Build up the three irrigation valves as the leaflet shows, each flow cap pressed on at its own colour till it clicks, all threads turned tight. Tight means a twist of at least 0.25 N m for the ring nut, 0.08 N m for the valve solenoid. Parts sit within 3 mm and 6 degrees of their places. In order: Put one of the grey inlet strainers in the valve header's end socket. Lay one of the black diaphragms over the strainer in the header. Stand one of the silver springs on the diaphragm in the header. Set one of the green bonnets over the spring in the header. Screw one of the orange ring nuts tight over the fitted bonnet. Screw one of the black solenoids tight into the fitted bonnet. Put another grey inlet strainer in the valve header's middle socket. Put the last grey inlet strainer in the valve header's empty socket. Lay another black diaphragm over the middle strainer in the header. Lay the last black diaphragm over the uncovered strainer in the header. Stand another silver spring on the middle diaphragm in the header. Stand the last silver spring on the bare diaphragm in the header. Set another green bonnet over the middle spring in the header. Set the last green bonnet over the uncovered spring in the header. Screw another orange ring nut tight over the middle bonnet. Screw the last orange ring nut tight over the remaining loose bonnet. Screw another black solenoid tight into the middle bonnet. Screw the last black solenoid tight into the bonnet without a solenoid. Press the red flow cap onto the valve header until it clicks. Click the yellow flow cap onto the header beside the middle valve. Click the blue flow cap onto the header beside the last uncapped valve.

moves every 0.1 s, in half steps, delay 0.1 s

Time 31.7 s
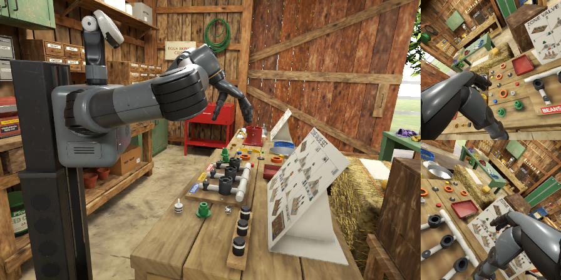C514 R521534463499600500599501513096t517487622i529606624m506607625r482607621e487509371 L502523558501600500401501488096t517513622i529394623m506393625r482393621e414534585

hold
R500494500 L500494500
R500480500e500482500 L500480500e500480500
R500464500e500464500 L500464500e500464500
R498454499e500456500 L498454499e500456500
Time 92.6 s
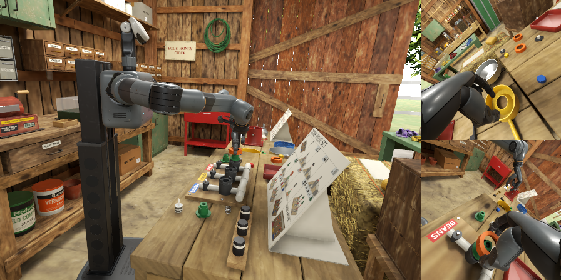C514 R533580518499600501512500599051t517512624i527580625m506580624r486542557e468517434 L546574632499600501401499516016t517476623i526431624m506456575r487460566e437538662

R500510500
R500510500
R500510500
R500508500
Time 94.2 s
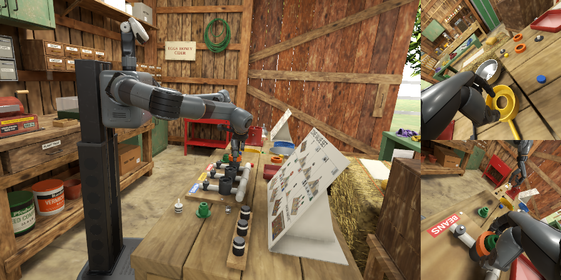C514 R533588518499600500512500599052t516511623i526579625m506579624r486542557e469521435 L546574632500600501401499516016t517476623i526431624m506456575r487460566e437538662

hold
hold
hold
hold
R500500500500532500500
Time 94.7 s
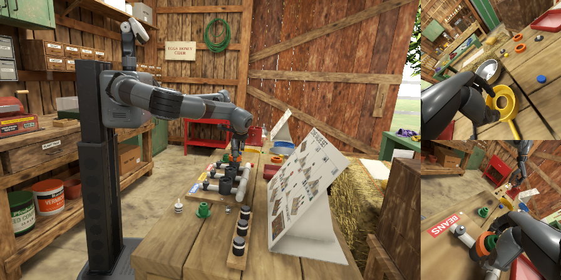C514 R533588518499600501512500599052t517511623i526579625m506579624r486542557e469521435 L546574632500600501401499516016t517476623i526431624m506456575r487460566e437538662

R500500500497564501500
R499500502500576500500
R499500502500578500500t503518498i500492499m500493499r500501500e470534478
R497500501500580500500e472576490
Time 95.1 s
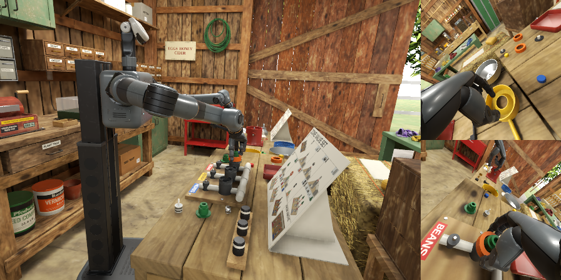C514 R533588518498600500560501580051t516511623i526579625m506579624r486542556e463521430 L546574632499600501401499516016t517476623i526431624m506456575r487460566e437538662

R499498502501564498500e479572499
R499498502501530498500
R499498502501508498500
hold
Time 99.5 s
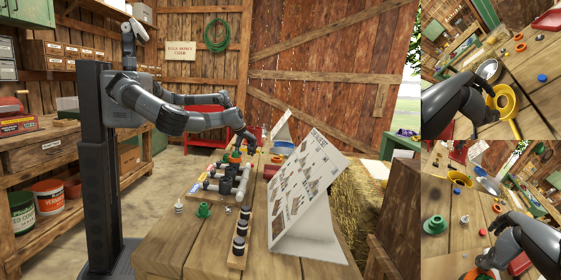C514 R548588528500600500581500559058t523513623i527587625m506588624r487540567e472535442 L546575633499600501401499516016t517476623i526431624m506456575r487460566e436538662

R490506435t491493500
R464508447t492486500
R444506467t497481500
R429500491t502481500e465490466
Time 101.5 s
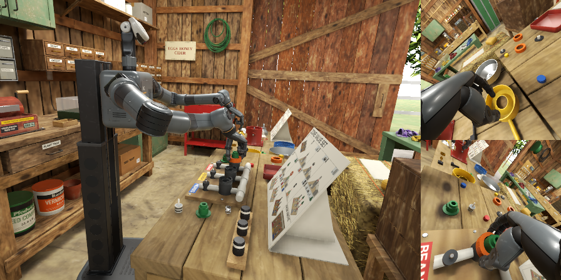C514 R533589518500600500585500552051t517511624i526579624m506579624r487540564e460533431 L546574632500600501401499516016t517476623i526431624m506456575r487460566e437538662

R500502500500562500500m500487498r500500497
R500502500500574500500
R500502500500578500500r500500497e525538541
R501502498500572500500
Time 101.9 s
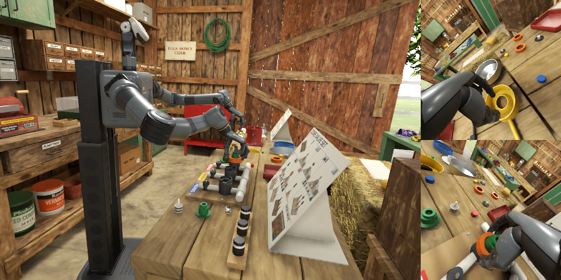C514 R533589518500600500600500504051t515512623i526578624m506580624r487540561e463542437 L546574632499600501401499516016t517476623i526431624m506456575r487460566e437538662

R499502497498560499500
R499502496497552501500t506524497r500501498
R499502496499548502500e522516538
R498500499500496500500t510523497m500485497r500501498
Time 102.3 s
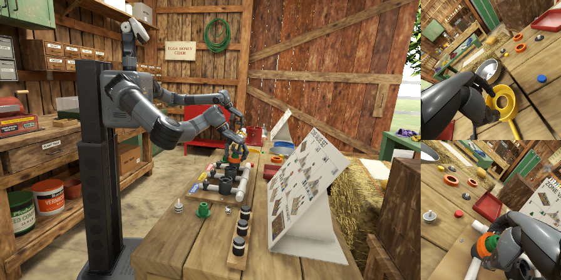C514 R534589519500600500594500466050t511512623i526578624m506580625r487541558e468547445 L546574632499600501401499516016t517476623i526431624m506456575r487460566e437538662

hold
hold
Rm500486496r500501499
R499500502 L499500504
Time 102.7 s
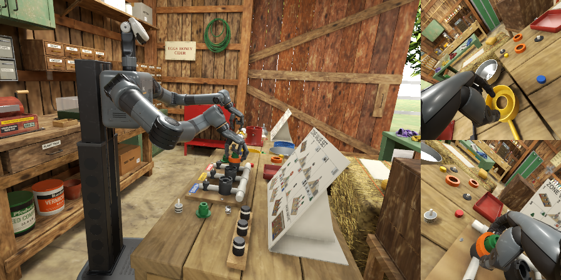C514 R533589518500600500597500475051t516512624i526578624m506579625r487542557e467545443 L546574632499600501401499516016t517476623i526431624m506456575r487460566e437538662

Rt505521497i499489499m500489497
Rt502509500i500496500m500495499
R499502502t500499500i500501500m500500501r500499501
R499500502i500501500m500501500
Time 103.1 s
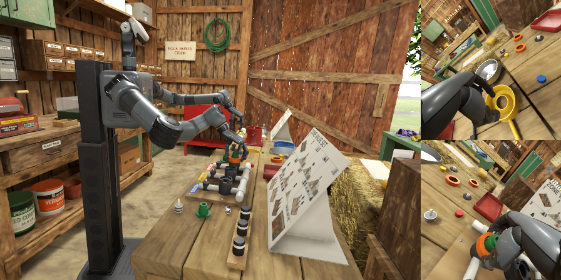C514 R533589518500600500597500475052t515511624i526579625m506580625r487542557e467545443 L546574632500600501401499516016t517476623i526431624m506456575r487460566e437538662

R497496501t501498500i500502500m500502500
R497480501t501498500i500502500
R500458500t501496500i500504500m500504500
R498440487500498500500t501493500i501509500m500509499r500499504
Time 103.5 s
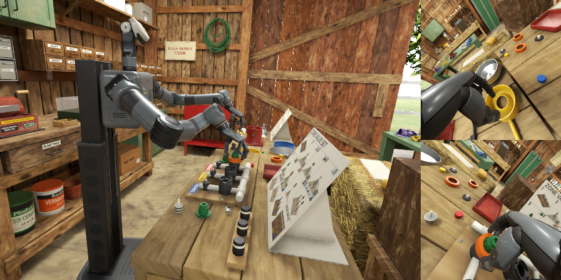C514 R533584519500600500597500475058t516508624i527582625m506583625r487541557e468544443 L546574632499600501401499516016t517476623i526431624m506456575r487460566e436538662

R498432465500494500500t501495500i501508500m500508499r500499505 L501500498
R500456436500490500500m500504499r500499506 L501500498
R499490410500488500500r500500505
R497508397500488500500r500500504e425462426
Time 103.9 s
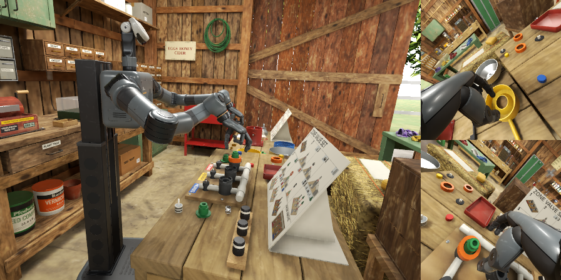C514 R533575505500600500598500481070t517504624i527590625m506590624r487540564e460538432 L546574632499600501401499516016t517476623i526431624m506456575r487460566e437538662

R498512395500486500500e424452434
R498512395498486499500
R498512395500486500500r500500501
R499512397500486500500
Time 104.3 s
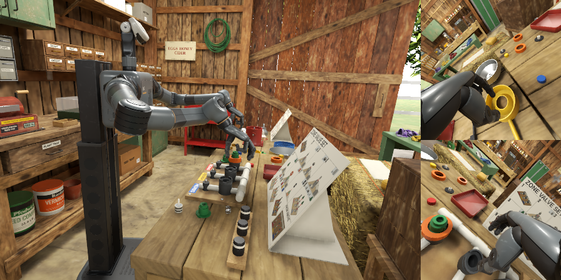C514 R533578479500600500600500493070t517503624i527590625m506590624r487540566e443527419 L546574632500600501401499516016t517476623i526431624m506456575r487460566e437538662

R500512396500488500500
R498512395499488502500
R498512395499486502500
R499512397500486500500
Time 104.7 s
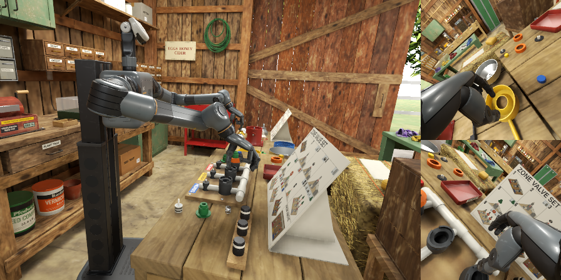C514 R533581456500600500600500504070t517503624i527590625m506590624r487540567e430513414 L546574632500600501401499516016t517476623i526431624m506456575r487460566e437538662

R499512397500486500500
R498510395500488500500
R498512395500488500500
R499518397500486500500
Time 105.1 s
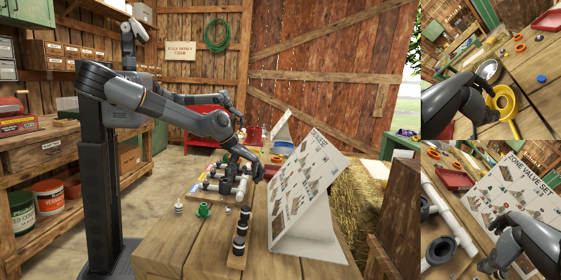C514 R533583435500600500599500512070t517503624i527590625m506590624r487540567e425505414 L546574632500600501401499516016t517476623i526431624m506456575r487460566e437538662

R498526406500486500500
R499536432
R500542464
R499530485497498501500
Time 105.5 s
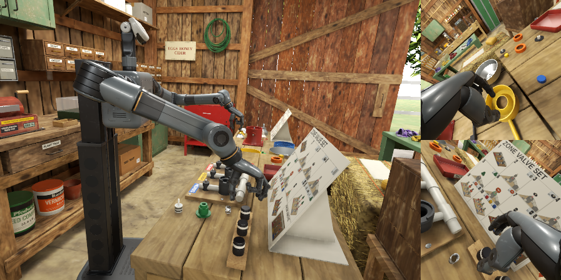C514 R533591420500600501598499518070t517503624i527590625m506590624r487540567e426508414 L546574632500600501401499516016t517476623i526431624m506456575r487460566e437538662

hold
R498500499
hold
Rt500502500i500498500m500498500
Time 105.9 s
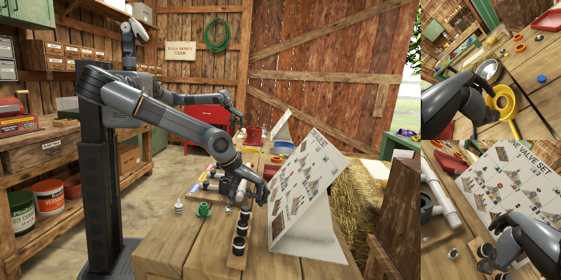C514 R533592419500600500598500519070t517503624i527590625m506590624r487540567e427509414 L546574632500600501401499516016t517476623i526431624m506456575r487460566e437538662

R500504494t500505500i499494500m500495500
R500506487
R500514489t500505500i499494500m500495500
R499522497t500504500i499495500m500495500e506508500
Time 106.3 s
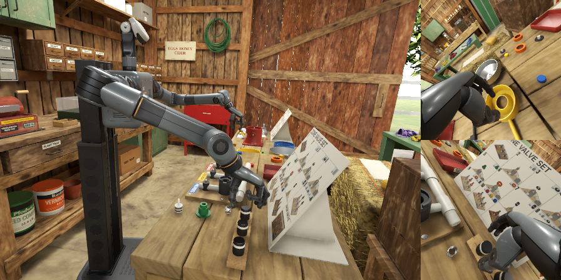C514 R533594417500600500598500519060t517508624i527584625m506585624r487540567e427510414 L546574632500600501401499516016t517476623i526431624m506456575r487460566e437538662

R500522500t500504500i499495500m500495500e506508500
R501518498t500504500i500495500m500495500e506508500
R500512500t500504500i500495500m500495500
Rt500504500i500495500m500495500
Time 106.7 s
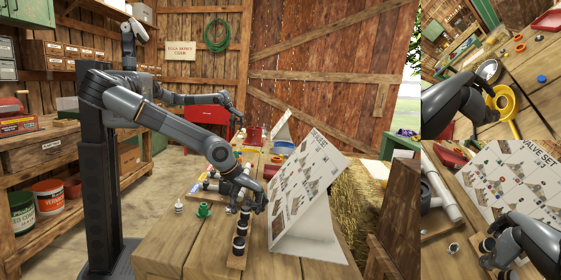C514 R533598417500600500598500519050t517512624i526578625m506579624r487540567e428512414 L546574632500600501401499516016t517476623i526431624m506456575r487460566e437538662

Rt500504500i500495500m500495500
Rt500504500i500495500m500495500
Rt500504500i500495500m500495500
Rt500504500i500495500m500496500
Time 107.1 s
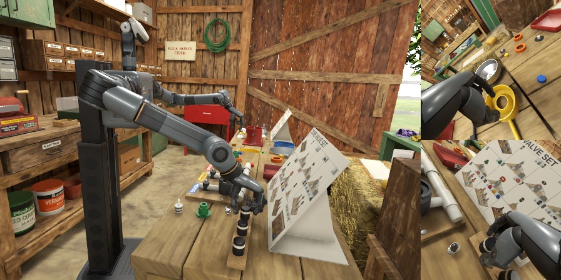C514 R533598417500600500598500519039t517517624i526572625m506573624r487540567e428512414 L546574632500600501401499516016t517476623i526431624m506456575r487460566e437538662

Rt500504500i500495500m500495500
Rt500505500i500495500m500496500
Rt500505500i500495500m500496500
Rt500505500i500495500m500495500
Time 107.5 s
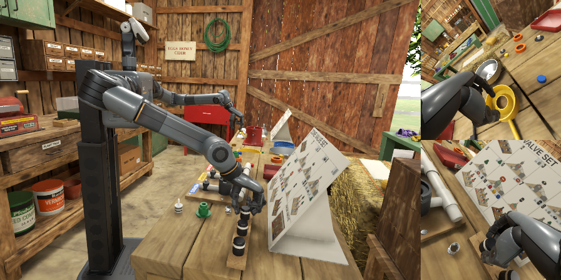C514 R533598417500600500598500519028t517522624i525566625m506568624r487540567e428512414 L546574632500600501401499516016t517476623i526431624m506456575r487460566e437538662

Rt500505500i500495500
Rt499500500i500500499m500495500
Ri500501500m500495500
Rt500504500i500498500m500499500
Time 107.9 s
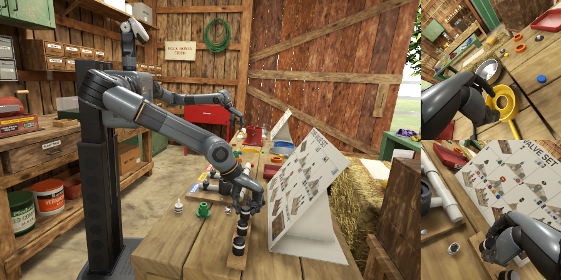C514 R533598417500600500598500519025t516523624i525564624m506563625r487540567e428512414 L546574632500600501401499516016t517476623i526431624m506456575r487460566e437538662

Rt501510498i500495499m500499499r500500499
Rt501512498i499494499r500500497
Rm500497498
R500484500i499494498m500496498r500500497
R499462504t502510498r500500497
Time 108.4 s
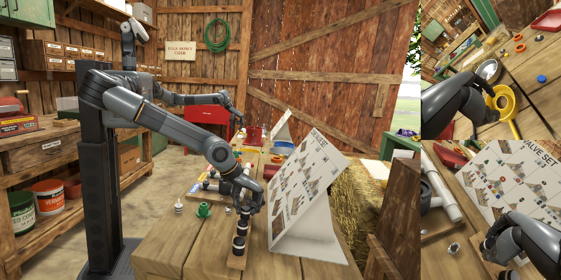C514 R533597417500600500598500519022t516525624i525564625m506564624r487540564e428511414 L546574632499600501401499516016t517476623i526431624m506456575r487460566e437538662

R499446525500492500500r500500497
R501440556500480500500t502511498r500500497
R501450579500474500500t501512497i499493498r500500497
R503466592502472501500m500495498
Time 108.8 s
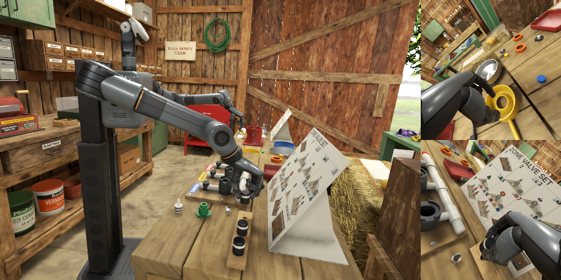C514 R533585428500600500595500531022t517525624i525563625m506564624r487540560e426505415 L546574632500600501401499516016t517476623i526431624m506456575r487460566e437538662

R502478599502472501500t501513497r500501497
R502480601500472500500t502514497i499492498
R500480600500472500500
R502478601500472500500r500501499
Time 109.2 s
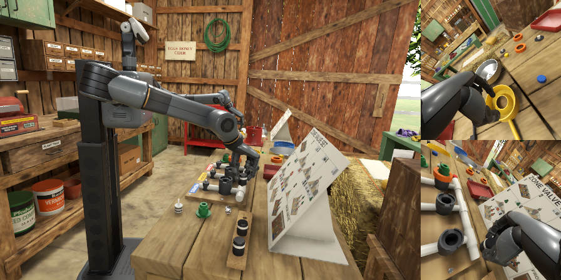C514 R533580450500600500586500551022t517526624i525564625m506564624r487541557e429508415 L546574632499600501401499516016t517476623i526431624m506456575r487460566e437538662

R502480601502472501500t502513497
R502480599502472501500
R502480599500472500500
R500480600500472500500
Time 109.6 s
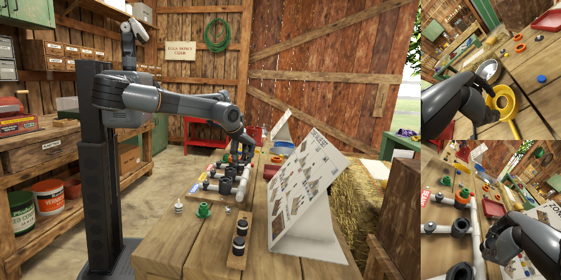C514 R533576473500600500573500568022t517526624i525564625m506564624r487542557e437515416 L546574632499600501401499516016t517476623i526431624m506456575r487460566e437538662

R500480600502472501500e553530519
R502480601502472501500e554528522
R502478601501470498500e558528527
R502480599500472500500e561528533
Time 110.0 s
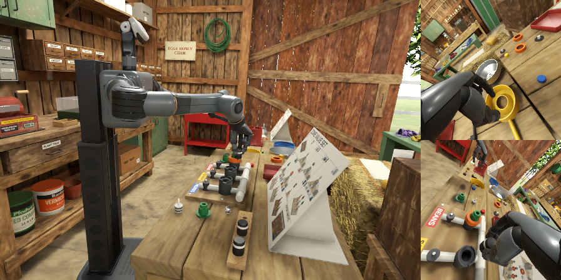C514 R533572495500600500556500583022t517526624i525564625m506564624r487542557e449522421 L546574632499600501401499516016t517476623i526431624m506456575r487460566e437538662

R502480599500472500500
R501482596500474500500
R501496575502480501500
R500512547503488499500
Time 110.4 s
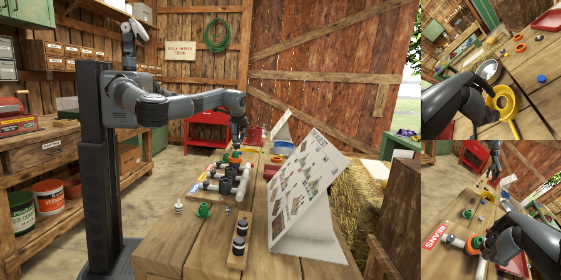C514 R533569515499600500539500592022t517526624i525564625m506564624r487542557e462527430 L546574632499600501401499516016t517476623i526431624m506456575r487460566e437538662

R498512523
hold
R500500500500500500500
hold
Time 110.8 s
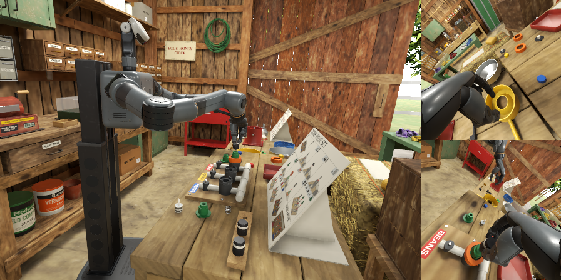C514 R533571518500600500537500593022t517526624i525564625m506564624r487542557e463528432 L546574632500600501401499516016t517476623i526431624m506456575r487460566e437538662

hold
R501502498502500501500
R499506497501500503500
R499508497501500503500
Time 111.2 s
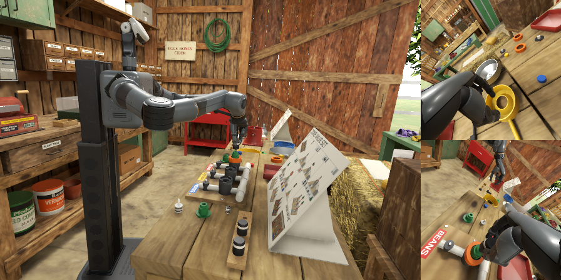C514 R533571518499600501537500593022t517526624i525564625m506564624r487542557e463529432 L546574632499600501401499516016t517476623i526431624m506456575r487460566e437538662

R500508500
R500508500
R500508500
R500508500
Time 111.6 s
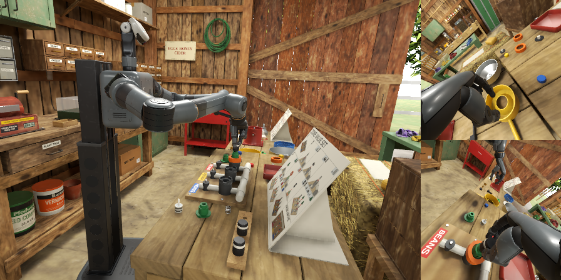C514 R533573518498600501537499593022t517525624i525563625m506563624r487542557e463530432 L546574632500600501401499516016t517476623i526431624m506456575r487460566e437538662

R500508500
R500500500
hold
hold
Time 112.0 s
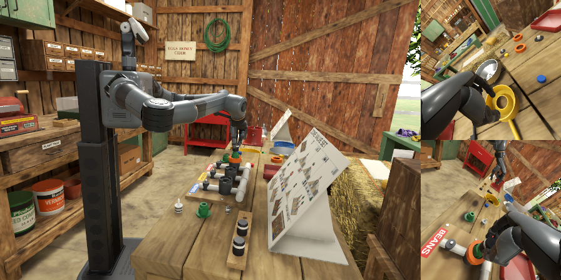C514 R533573518498600501537499593022t517526624i525563625m506563624r487542557e463530432 L546574632500600501401499516016t517476623i526431624m506456575r487460566e437538662

hold
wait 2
R502500501499540502500e488512493
R502500501497582501500e476548496
R500500500498600499500e479562505
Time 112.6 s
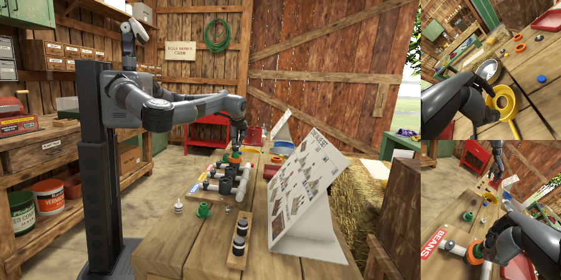C514 R533573518497600501555501583022t517525624i525563625m506563624r487542557e461534431 L546574632499600501401499516016t517476623i526431624m506456575r487460566e437538662

R503500499500604500500
R503498499501572498500
R500498500499530497500
hold
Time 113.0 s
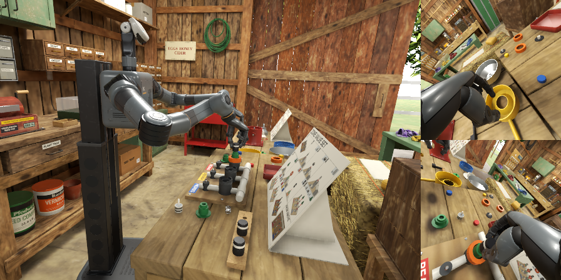C514 R533574518498600502593501537022t517525624i525563625m506563624r487542557e460541434 L546574632500600501401499516016t517476623i526431624m506456575r487460566e437538662

R502498501500500500500
Rt501512497i499493498m500496499r500501500
R508496501498498499500t500505499i500497499m500499500
R516496504497498497500t500499500i500501500m500501500r500499500
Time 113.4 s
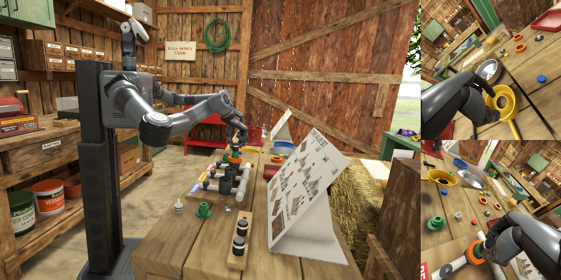C514 R534573518498600501593501536022t517525624i525563625m506563624r486543557e461541434 L546574632500600501401499516016t517476623i526431624m506456575r487460566e437538662

R516496514i500502500m500502500r500499500
R515498524t500502499i500504500m500503500
R518498528t501505499i500504500m500503500
R525500524t501505499i501506500m500505500
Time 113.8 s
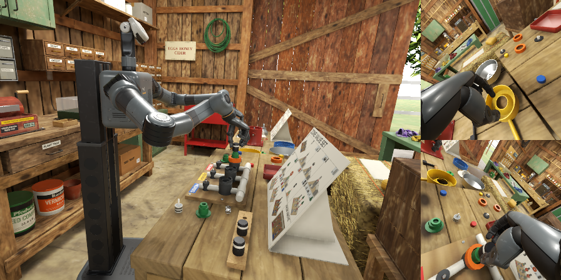C514 R536573522500600500593500537035t516514624i525565624m506565624r487542557e464542438 L546574631500600501401499516016t517476623i526431624m506456575r487460566e437538662

R534500512t500506499i501508500m500507500r500499505
R538500495t498507499m500506501
R530500477t496507499m500504501r500499505
R519500464t494504499r500499506
